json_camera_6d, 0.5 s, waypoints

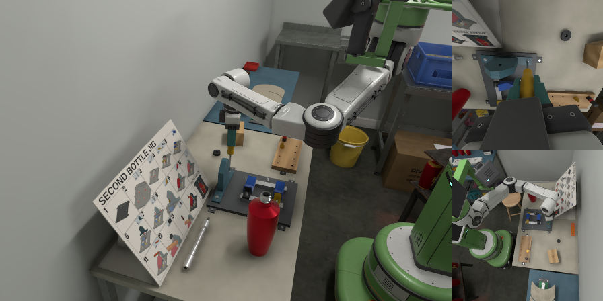R 19 -37 1160, -4 82 57, 6 -57 82, 27. Base. Camera 797, 4 -82 -57
{"arm": {"position": [0.019, -0.037, 1.160], "rotation": [-0.997, -0.067, 0.024, 0.058, -0.568, 0.821], "gripper": 0.027}, "base": [0.000, 0.000, 0.000]}

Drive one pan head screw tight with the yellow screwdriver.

{"arm": {"position": [0.019, -0.034, 1.162], "rotation": [-0.427, -0.528, 0.734, 0.903, -0.212, 0.374], "gripper": 0.000}, "base": [0.000, 0.000, 0.000]}
